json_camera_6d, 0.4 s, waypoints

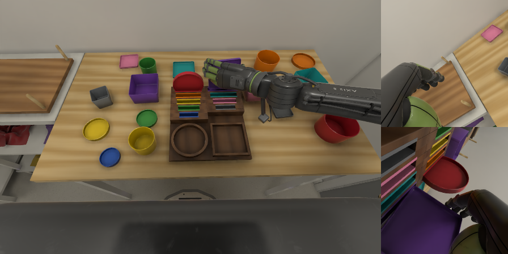R 113 -193 553, -3 -68 73, -99 11 5, 96, tips 15 -13 122, 21 106 124, 4 107 125, -13 106 121, -28 100 105. L -480 -127 278, 0 49 87, 1 87 -49, 96, tips 15 12 123, 21 -106 124, 4 -106 125, -13 -107 122, -28 -104 102. Base. Head -1 61. Camera 509, 0 -49 -87
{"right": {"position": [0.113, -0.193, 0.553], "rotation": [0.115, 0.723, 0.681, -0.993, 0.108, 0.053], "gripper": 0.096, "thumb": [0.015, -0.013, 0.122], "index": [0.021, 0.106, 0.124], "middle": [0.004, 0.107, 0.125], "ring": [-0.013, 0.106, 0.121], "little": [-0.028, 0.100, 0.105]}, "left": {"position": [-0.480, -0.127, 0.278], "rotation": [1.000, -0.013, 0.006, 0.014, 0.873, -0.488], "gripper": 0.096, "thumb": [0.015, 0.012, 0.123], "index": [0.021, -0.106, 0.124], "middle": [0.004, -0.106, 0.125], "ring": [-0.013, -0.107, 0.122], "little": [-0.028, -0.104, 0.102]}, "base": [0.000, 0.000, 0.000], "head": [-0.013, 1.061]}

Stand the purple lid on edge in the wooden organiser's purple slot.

{"right": {"position": [0.114, -0.183, 0.555], "rotation": [0.085, 0.684, 0.725, -0.996, 0.084, 0.038], "gripper": 0.090, "thumb": [0.013, 0.002, 0.126], "index": [0.021, 0.097, 0.127], "middle": [0.005, 0.104, 0.126], "ring": [-0.013, 0.103, 0.122], "little": [-0.028, 0.102, 0.104]}, "left": {"position": [-0.480, -0.127, 0.277], "rotation": [1.000, -0.013, 0.007, 0.014, 0.873, -0.488], "gripper": 0.096, "thumb": [0.015, 0.012, 0.123], "index": [0.021, -0.106, 0.124], "middle": [0.004, -0.106, 0.125], "ring": [-0.013, -0.107, 0.122], "little": [-0.028, -0.104, 0.102]}, "base": [0.000, 0.000, 0.000], "head": [-0.011, 1.060]}
